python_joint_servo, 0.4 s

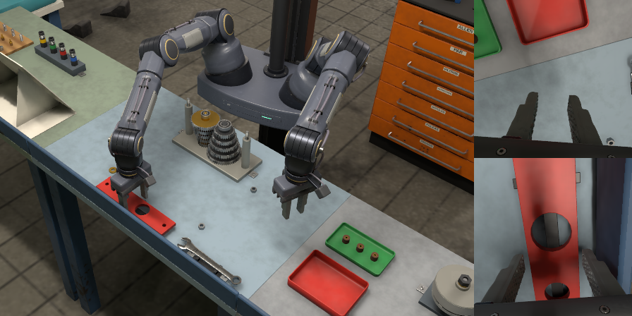R joints -4 77 7 33 -28 74 -61, 680 -125 36, -1 0 -100, 97 -24 -1, 64. L joints 9 49 5 52 -24 78 -126, 620 324 171, 0 0 -100, 82 -57 0, 33. Torso joints 575. Base. Camera 1572 600 1246, -67 -31 -68, -44 90 3
right.servo_j([-0.077, 1.346, 0.126, 0.578, -0.489, 1.300, -1.065])
right.gripper.move(0.064)
left.servo_j([0.160, 0.852, 0.080, 0.909, -0.417, 1.357, -2.202])
left.gripper.move(0.033)
torso.move(0.575)
base.move(0.000, 0.000, 0.000)

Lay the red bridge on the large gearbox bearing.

right.servo_j([-0.072, 1.364, 0.124, 0.572, -0.490, 1.284, -1.066])
